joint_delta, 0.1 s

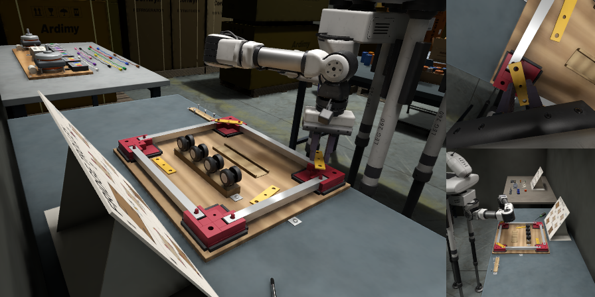R joints 19 97 -79 139 -78 92 -116, 432 243 71, 1 0 -100, 84 -54 1, 23. Torso joints 559. Base. Camera 917 778 420, -34 -83 -45, -93 36 5

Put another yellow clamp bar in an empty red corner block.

R495499501503500501483477
